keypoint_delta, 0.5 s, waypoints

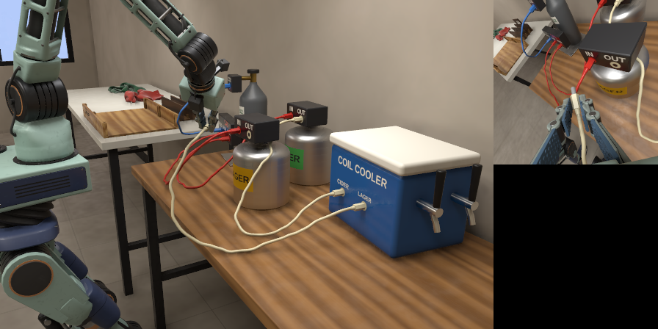R -111 270 1161, -2 71 70, 93 27 -25, 17. Base. Camera 542, 0 32 95, 100 1 0

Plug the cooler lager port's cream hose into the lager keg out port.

R502515517602512479560503470
